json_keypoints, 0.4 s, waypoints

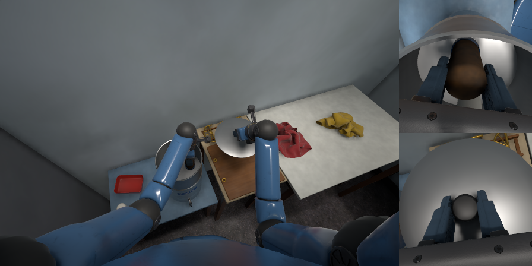R 569 -208 435, 55 15 -82, 27 -96 0, 33. L 510 26 319, 0 0 -100, -100 -3 0, 47. Base. Camera 102 -4 1120, 57 -3 -82, -5 -100 0
{"right": {"points": [503.2, -226.0, 533.8, 561.9, -182.1, 435.1, 576.0, -233.1, 435.0]}, "left": {"points": [509.7, 25.7, 438.8, 476.4, 24.5, 318.8, 543.0, 26.7, 318.8]}, "base": [0.0, 0.0, 0.000]}

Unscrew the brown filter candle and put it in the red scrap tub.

{"right": {"points": [502.8, -225.9, 534.5, 563.0, -187.1, 436.0, 574.3, -227.9, 435.9]}, "left": {"points": [510.4, 25.6, 442.7, 491.1, 4.6, 322.7, 529.4, 46.4, 322.6]}, "base": [0.0, 0.1, 0.000]}
